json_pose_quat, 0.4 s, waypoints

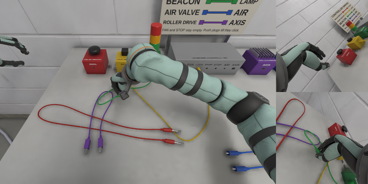R 521 65 45, 0 -1 -100, 68 74 0, 8, tips 14 27 104, 18 50 105, 4 46 106. L 540 348 188, 58 -28 -77, -69 34 -64, 21, tips 13 -23 105, 18 -56 105, 4 -56 105. Base. Head 0 34. Camera 211 3 408, 66 0 -75, 0 -100 0
{"right": {"position": [0.521, 0.065, 0.045], "rotation": [0.002, 0.364, 0.932, -0.002], "gripper": 0.008, "thumb": [0.014, 0.027, 0.104], "index": [0.018, 0.050, 0.105], "middle": [0.004, 0.046, 0.106]}, "left": {"position": [0.540, 0.348, 0.188], "rotation": [0.182, -0.497, 0.798, -0.289], "gripper": 0.021, "thumb": [0.013, -0.023, 0.105], "index": [0.018, -0.056, 0.105], "middle": [0.004, -0.056, 0.105]}, "base": [0.000, 0.000, 0.000], "head": [0.000, 0.602]}

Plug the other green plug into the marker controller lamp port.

{"right": {"position": [0.559, -0.075, 0.063], "rotation": [-0.001, 0.168, 0.986, 0.000], "gripper": 0.000, "thumb": [0.013, 0.036, 0.102], "index": [0.018, 0.048, 0.103], "middle": [0.004, 0.040, 0.103]}, "left": {"position": [0.540, 0.347, 0.188], "thumb": [0.014, -0.022, 0.105], "index": [0.018, -0.057, 0.105]}, "head": [0.000, 0.600]}
